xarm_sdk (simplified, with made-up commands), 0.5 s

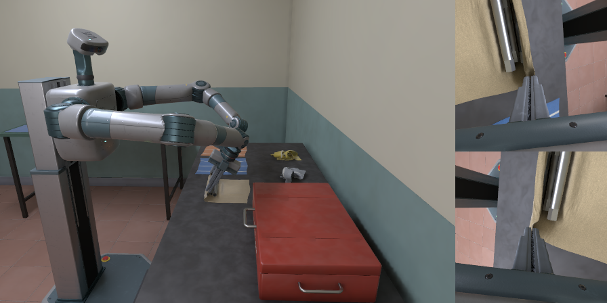R 555 -57 55, -48 5 -88, 88 0 -48, 2. L 555 146 55, -48 -5 -88, -88 0 48, 2. Base. Camera 685 -1274 625, -4 95 -31, 100 4 -1
right.set_servo_cartesian([555.3, -57.1, 54.7, -151.3, -2.6, 88.3])
right.set_gripper_position(13)
left.set_servo_cartesian([555.4, 146.3, 54.6, 151.3, -2.7, -88.5])
left.set_gripper_position(11)
base.move(0.0, 0.0, 0.0)

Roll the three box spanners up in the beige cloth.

right.set_servo_cartesian([579.8, -57.7, 40.8, -137.6, -2.3, 88.1])
right.set_gripper_position(1)
left.set_servo_cartesian([579.2, 146.9, 40.9, 137.7, -2.1, -88.3])
left.set_gripper_position(0)
base.move(-0.1, 0.1, 0.0)
